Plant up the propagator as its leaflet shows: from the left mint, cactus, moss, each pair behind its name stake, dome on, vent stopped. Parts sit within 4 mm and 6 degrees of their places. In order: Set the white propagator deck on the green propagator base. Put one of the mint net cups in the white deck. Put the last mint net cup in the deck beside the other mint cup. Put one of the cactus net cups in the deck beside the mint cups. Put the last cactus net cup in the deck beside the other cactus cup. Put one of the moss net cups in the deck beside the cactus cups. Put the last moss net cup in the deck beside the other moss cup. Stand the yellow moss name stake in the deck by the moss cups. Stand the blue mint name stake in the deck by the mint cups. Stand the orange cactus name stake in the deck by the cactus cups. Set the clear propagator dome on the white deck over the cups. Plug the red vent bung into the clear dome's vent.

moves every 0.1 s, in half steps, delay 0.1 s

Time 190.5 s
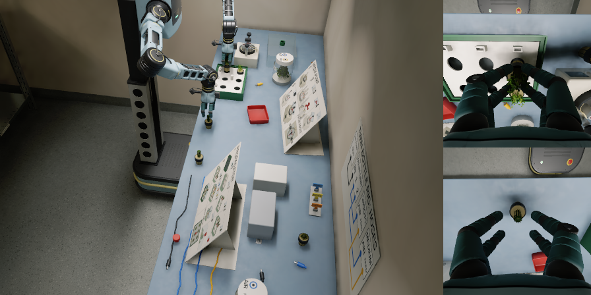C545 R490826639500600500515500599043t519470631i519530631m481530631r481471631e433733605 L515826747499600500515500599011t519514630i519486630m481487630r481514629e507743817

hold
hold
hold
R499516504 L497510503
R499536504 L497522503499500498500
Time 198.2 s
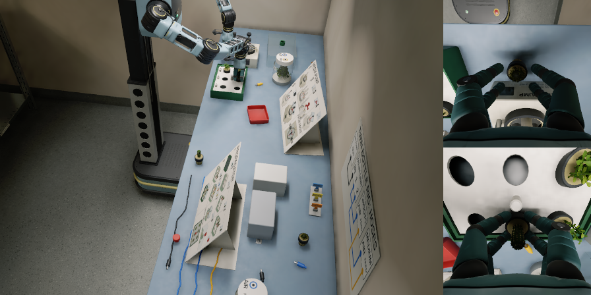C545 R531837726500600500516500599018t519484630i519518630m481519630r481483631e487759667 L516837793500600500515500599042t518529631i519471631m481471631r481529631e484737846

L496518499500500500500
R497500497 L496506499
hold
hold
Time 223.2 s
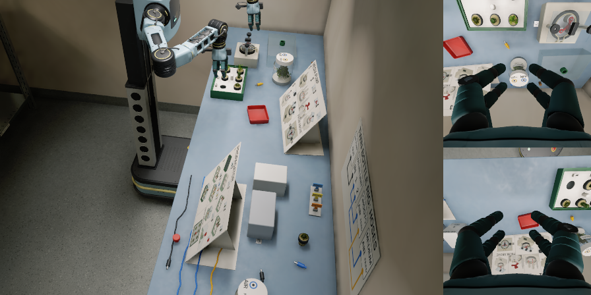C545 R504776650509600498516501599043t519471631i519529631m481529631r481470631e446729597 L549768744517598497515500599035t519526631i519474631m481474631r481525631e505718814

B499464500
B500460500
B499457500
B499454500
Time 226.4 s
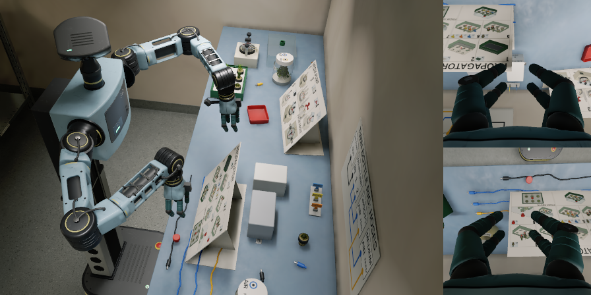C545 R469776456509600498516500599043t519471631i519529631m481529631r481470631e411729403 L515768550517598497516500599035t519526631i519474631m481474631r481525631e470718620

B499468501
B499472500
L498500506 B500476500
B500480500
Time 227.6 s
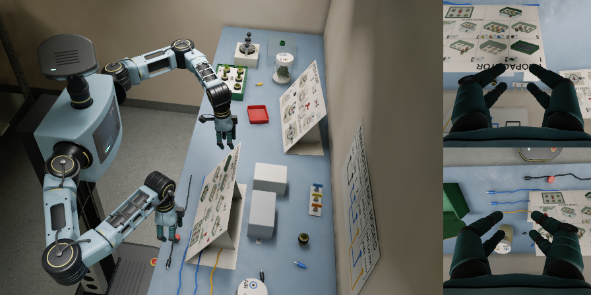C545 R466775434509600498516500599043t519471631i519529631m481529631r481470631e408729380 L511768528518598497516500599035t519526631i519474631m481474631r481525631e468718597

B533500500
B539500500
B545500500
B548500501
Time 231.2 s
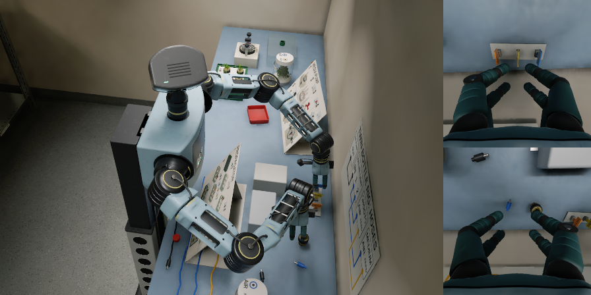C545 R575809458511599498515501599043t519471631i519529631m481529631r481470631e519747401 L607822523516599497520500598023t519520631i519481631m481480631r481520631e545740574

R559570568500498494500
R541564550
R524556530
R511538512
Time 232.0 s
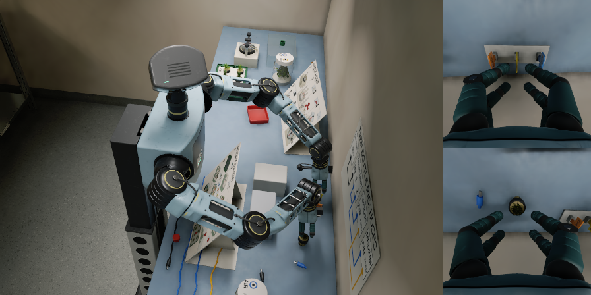C545 R587825471514599498515500599043t519471631i519529631m481529631r481470631e524754421 L608828523517599496521500598023t519520631i519481631m481480631r481520631e545743572

hold
hold
hold
R497498495 L497496497
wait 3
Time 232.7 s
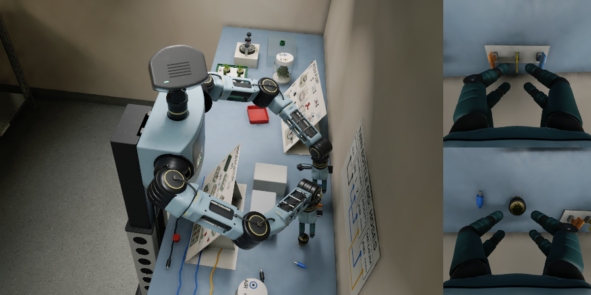C545 R587825471514599498515500599043t519471631i519529631m481529631r481470631e524754421 L608828523517599496521500598023t519520631i519481631m481480631r481520631e545743572

L496498499
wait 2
R496516499e501500509 L496512499
R496538499 L496528499
R496562501502500501500 L496546501
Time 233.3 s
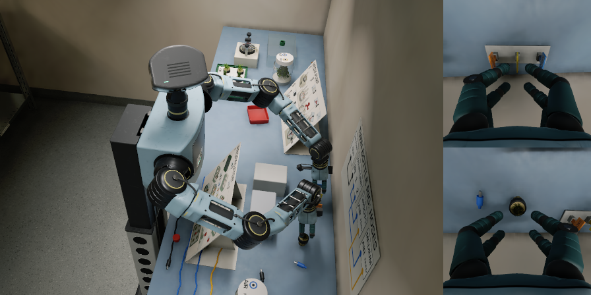C545 R586827471514599498515500599043t519471631i519529631m481529631r481470631e524754421 L608828523517599496521500598023t519520631i519481631m481480631r481520631e545743572

R496574501 L496558501502498499500
R496570501 L496556501
R494558500 L496544499
R494536500 L498528501
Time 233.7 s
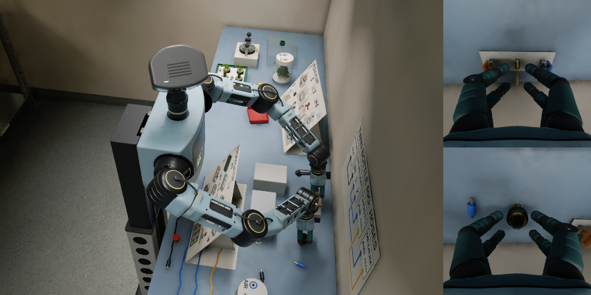C545 R586838471513599498515500599043t519471631i519529631m481529631r481470631e523757425 L608837523517599497520500598023t519520631i519481631m481480631r481520631e545748568

R496518499
hold
hold
L496498499
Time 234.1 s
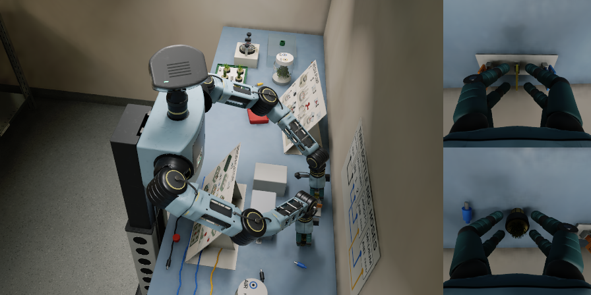C545 R586841471514599498515500599043t519471631i519529631m481529631r481470631e522759427 L608840523517598497520499598023t519520631i519481631m481480631r481520631e544750566

hold
Rt500505500i500495500m500494500r500505500
hold
R496500499t500505500i500495500
Rt500505500i500495500m500494500r500505500
R496498499t500505500i500495500m500494500r500505500
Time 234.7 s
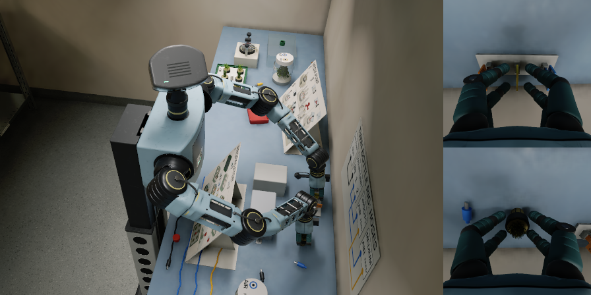C545 R586842471514599498515500599034t519475631i519525631m481524631r481474631e522759427 L608840523517598497520499598023t519520631i519481631m481480631r481520631e544750566

Rt500505500i500495500m500494500r500505500
Rt500505500i500495500m500494500r500505500
Rt500501500i500495500m500499500r500505500
Rt500499500i500495500r500499500
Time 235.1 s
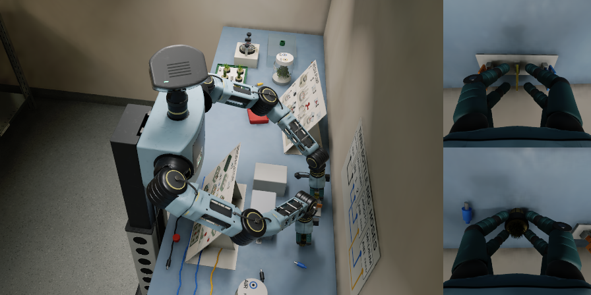C545 R586842471514599498515500599024t519480631i519520631m481520632r481478631e522759427 L608840523517598497520499598023t519520631i519481631m481480631r481520631e544750566

Rt500504499i500496499m500493498r500505499
Rt500509497i500491496m500486495r500511496
Rt500513496i500486494m500481493r500518494
Ri500485494
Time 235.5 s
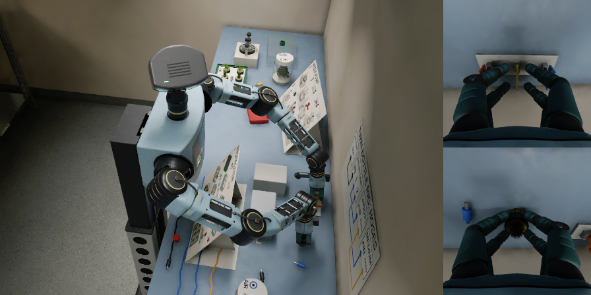C545 R586842471514599498515500599021t519481631i519518631m481519632r481479631e522759427 L608840523517598497520499598023t519520631i519481631m481480631r481520631e544750566

Ri500486495m500482493r500517494
R498494499
R498478499
R498456499
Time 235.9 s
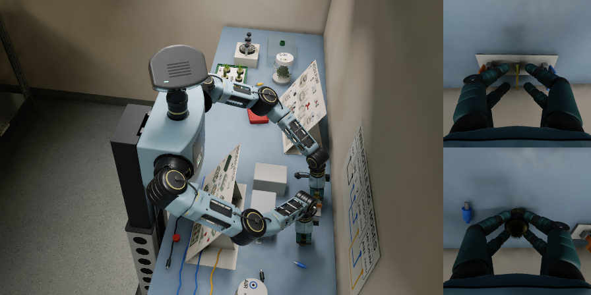C545 R586841471514599498515500599017t519483631i519517630m481518631r481480631e522759427 L608840523517598497520499598023t519520631i519481631m481480631r481520631e544750566

R498422499
R496394499e518458462
R494372500
R489360501
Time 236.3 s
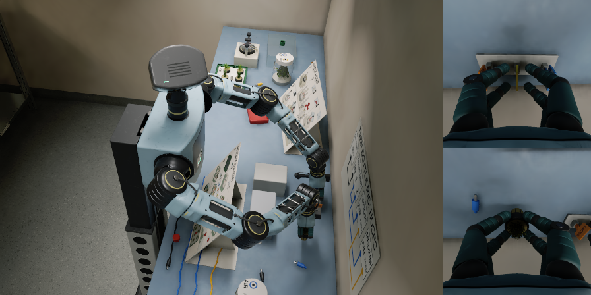C545 R586829471514599498515499599017t519483631i519517630m481518631r481480631e524756423 L608840523517598497520499598023t519520631i519481631m481480631r481520631e544750566

R477356506
R465356510
R451358516
R442360520
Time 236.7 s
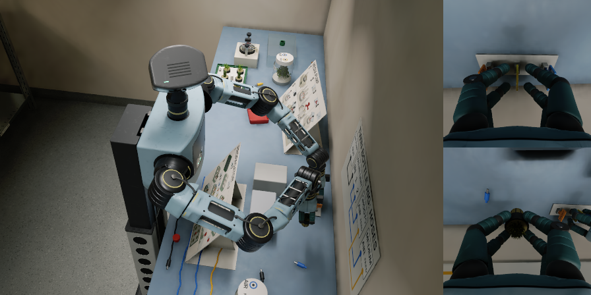C545 R583806473514599499515499599017t519483631i519517630m481518631r481480631e525747415 L608840523517598497520499598023t519520631i519481631m481480631r481520631e544750566

R435364522e511450485
R432366523
R432370523
R437374522
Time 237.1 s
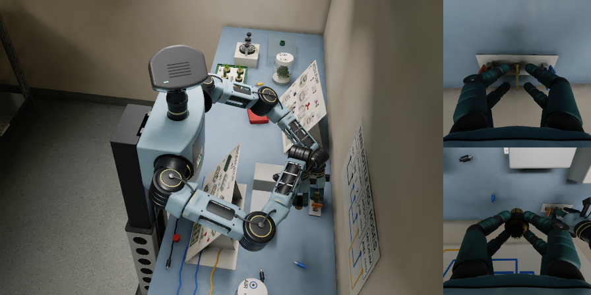C545 R573784476515599499515499599017t519483631i519517630m481518631r481480631e527740411 L608840523517598497520499598023t519520631i519481631m481480631r481520631e544750566

R446394519e511444504
R458418514e510444503
R472450508e507456504
R484474504
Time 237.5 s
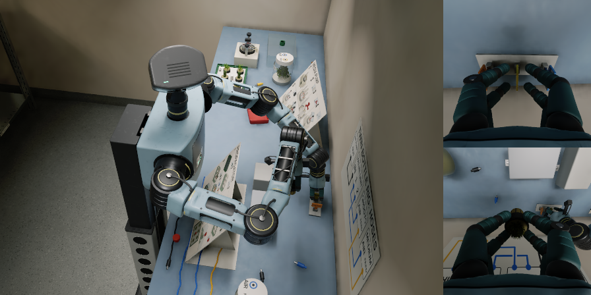C545 R565768479514599498515499599017t519483631i519517630m481518631r481480631e528731411 L608840523517598497520499598023t519520631i519481631m481480631r481520631e544750566

hold
L498498499
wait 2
Lt500495500i500505500m500505500r500495500
L498500499
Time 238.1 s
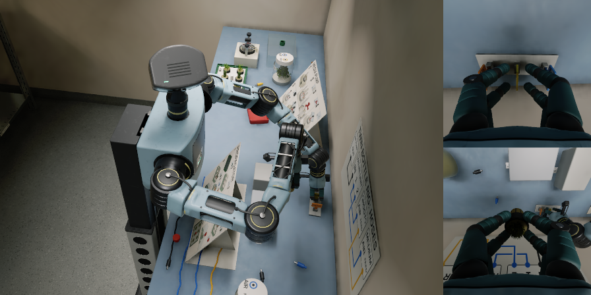C545 R564766480514599498515500599017t519483631i519517630m481518631r481480631e529728411 L608840523517598497520499598023t519520631i519481631m481480631r481520631e544750566

L498498499t500495500i500505500r500495500
Lt500495500i500505500m500505500r500495500
Lt500495500i500505500m500505500r500495500
Lt500495500i500505500r500495500
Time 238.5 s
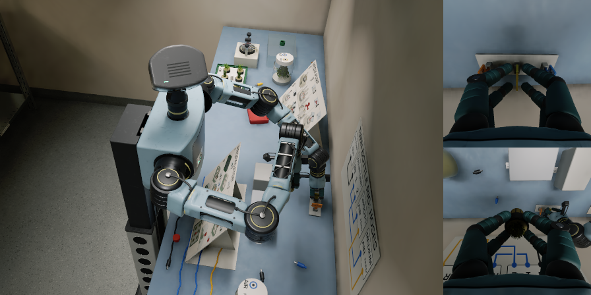C545 R564766480514599498515500599017t519483631i519517630m481518631r481480631e529728411 L608840523517598497520499598012t519514631i519486631m481485631r481515631e544750566

Lt500495500i500505500m500505500r500495500
Lt500495500i500505500m500505500r500495500
Lt500495500i500505500m500505500r500495500
Rt499509497i501487495m501482493r501517493 Lt500499500i500501500m500505500r500495500
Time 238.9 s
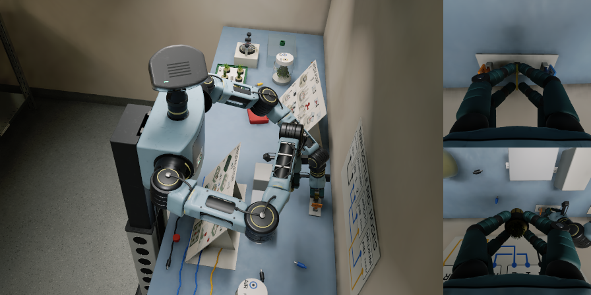C545 R564766480514599498515500599017t519483631i519517630m481518631r481480631e529728411 L608840523517598497520499598001t519508631i519491631m481491631r481509631e544750566

Lt500497498i500505498m500504498r500496498
Lt500495497i500508496m500506496r500493496
Ri501487495m501482493r501516494
L496494499t500496498m500506497
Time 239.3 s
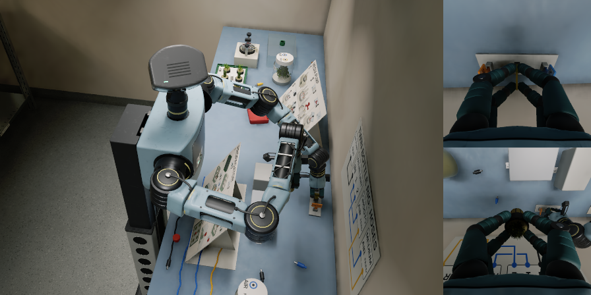C545 R564766480514599498515500599017t519483631i519517630m481518631r481481631e529728411 L608840523517598497520499598000t519507631i519492631m481492631r481508631e544750566

L496480501
L498460501r500495498
L498432501e506462527
Ri501487495m501482493r501516494 L498408499e507452533
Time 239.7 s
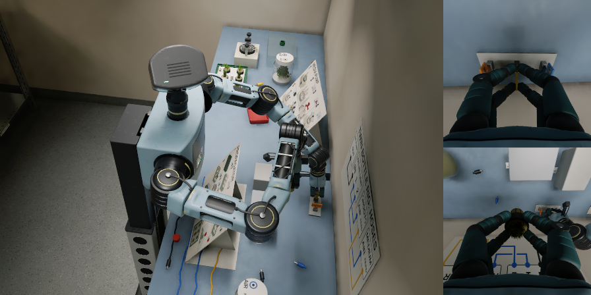C545 R564766479514599498515500599017t519483631i519517630m481518631r481481631e529728411 L608838523517598497520499598000t519507631i519492631m481492631r481507631e544748567

Ri501487495m501482493r501516494 L495386503e507442540
Ri501487495m501482493r501516494 L491378510e501442546
Ri501487495m501482493r501516494 L481394530e491448558
Ri501487495m501482493r501516494 L469420555499498502500
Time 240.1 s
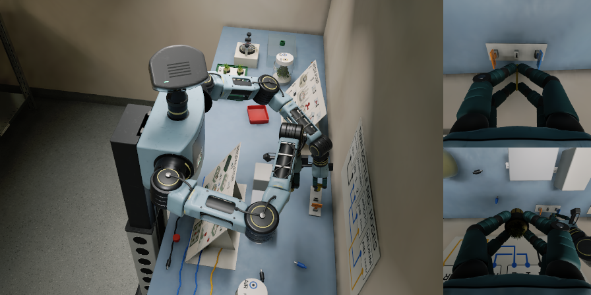C545 R564766480514599498515500599017t519483631i519517630m481518631r481481631e529729411 L608821524518598497520499598000t519507631i519492631m481492631r481507631e545740574

Ri501487495m501482493r501516494 L453452586499496502500
Ri501487495m501482493r501516494 L441476610499496502500
Ri501487495m501482493r501516494 L435490624499496502500
Ri501487495m501482493r501516494 L435496624500494500500
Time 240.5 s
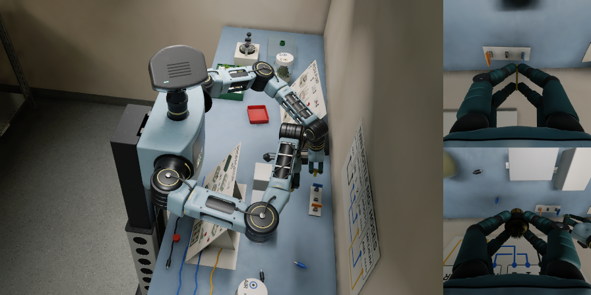C545 R564766479514599498515500599017t519483631i519517630m481518631r481481631e529729411 L602812535518598497518500598000t519507631i519492631m481492631r481507631e540734588

Ri501487495m501482493r501516494 L443500606
Ri502487495m502482493r502516494 L455500580
Ri502487495m502482493r502516494 L470500549501498502500
Ri502487495m502482493r502516494
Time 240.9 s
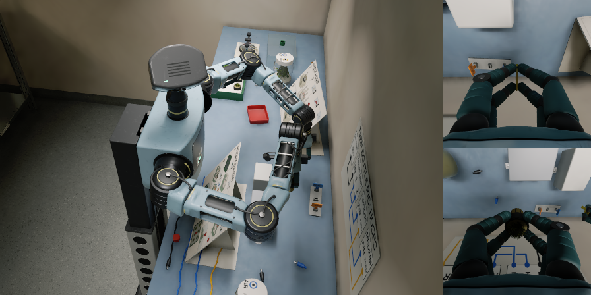C545 R564766480514599498515500599017t519483631i519517630m481518631r481481631e529729411 L593811553518598497516500599000t519507631i519492631m481492631r481507631e528732602

Ri502487495m502482493r502516494
Ri502487495m502482493r502516494
Ri502487495m502482493r502516494
Ri502487495m502482493r502516494
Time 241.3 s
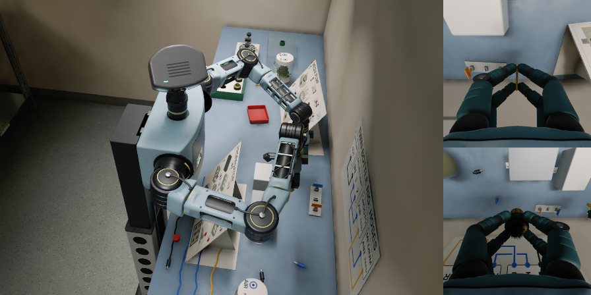C545 R564766480514599498515500599017t519483631i519517630m481518631r481481631e529729411 L591811556517598498516500599000t519507631i519492631m481492631r481507631e526732604

Ri502487495m502482493r502516494 B499500500
Ri502487495m502482493r502516494 B494500502
Ri502487495m502482493r502516494 B484501505
Ri502487495m502482493r502516494 B472502509
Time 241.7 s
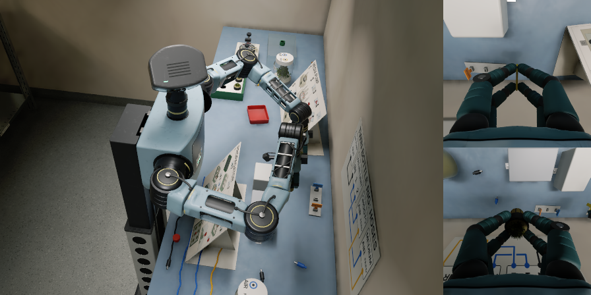C545 R563767481513599499514500599017t519483631i519517630m481518631r481481631e526729412 L589812558517599498515500599000t519507631i519492631m481492631r481507631e522732605

Ri502487495m502482493r502516494 B461503512
Ri502487495m502482493r502517494 B452503514
Ri502487495m502482493r502517494 B444504516
Ri502487495m502482493r502517494 B439504518
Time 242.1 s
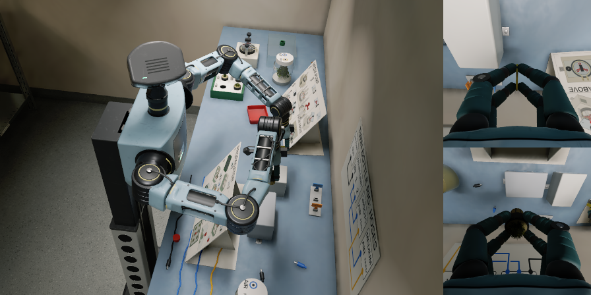C545 R545766489514599499510500599017t519483631i519517630m481518631r481481631e515728417 L569811566517599498511500599000t519507631i519492631m481492631r481507631e505732611

Ri502487495m502482493r502517493 B437503520
Ri502487495m502482493r502517493 B436503520
Ri502487495m502482493r502517493 B437504519
Ri502487495m502482493r502517494 B441504518
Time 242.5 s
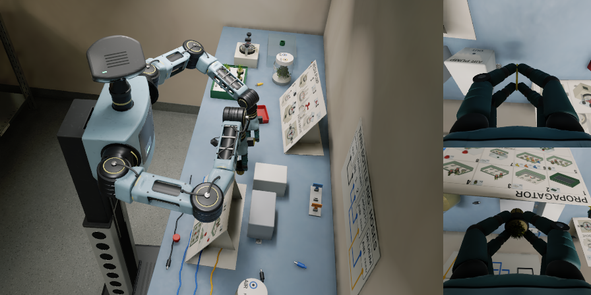C545 R515766501514599500504500600017t519483631i519517630m481518631r481481631e487729429 L533811580517599500505500600000t519507631i519492631m481492631r481507631e463732620

Ri502487495m502482493r502516494 B447503516
Ri502487495m502482493r502517493 B455503514
Ri502487495m502482493r502517493 B464502511
Ri502487495m502482493r502517493 B474501508
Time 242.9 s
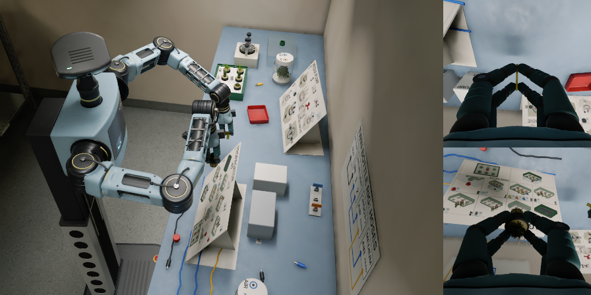C545 R495766507514599500500500600017t519483631i519517630m481518631r481481631e473729433 L511811587517598500501500600000t519507631i519492631m481492631r481507631e443732624

Ri502487495m502482493r502517494 B486501505
Ri502487495m502482493r502517494 B496502502
Ri502487495m502482493r502517493 B502506501
Ri502487495m502482493r502517493 B505512503
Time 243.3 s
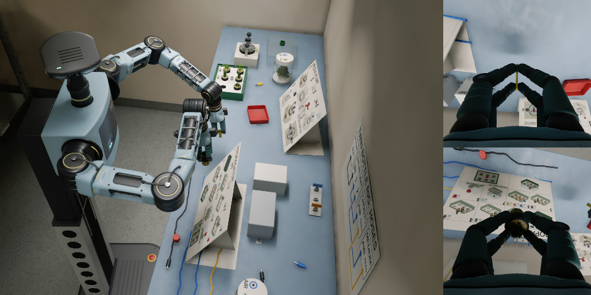C545 R491766509514599501498499600017t519483631i519517630m481518631r481481631e467729437 L505811589517599501499499600000t519507631i519492631m481492631r481507631e433732626

Ri502487495m502482493r502517493 B506520506
Ri502487495m502482493r502517493 B507527509
Ri502487495m502482493r502517493 B509533511
Ri502487495m502482493r502517493 B511539512
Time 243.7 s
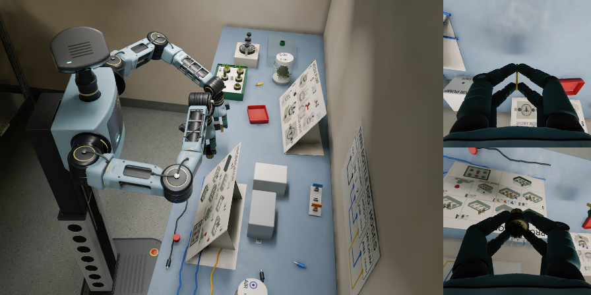C545 R494766520514599501496499600017t519483631i519517630m481518631r481481631e470729445 L506811601517599501497499600000t519507631i519492631m481492631r481507631e433732634

Ri502487495m502482493r502517494 B512544513
Ri502487495m502482493r502517494 B513548515
Rt498508497i502487495m502482493r502517493 B515552516
Ri502487495m502482493r502517493 B516556517
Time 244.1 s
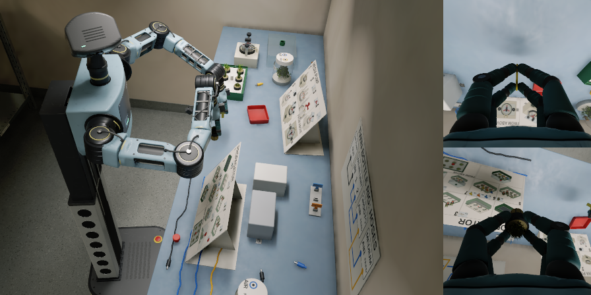C545 R498766546514599502492499600017t519483631i519517630m481518631r481481631e477729468 L507811626517599502493500600000t519507631i519492631m481492631r481507631e433732655

Ri502487495m502482493r502517493 B516558518
Ri502487496m502482493r502517494 B516560519
Rt499509497i502487496m502482493r502517494 B516561519
Ri502487496m502482493r502517494 B517561519
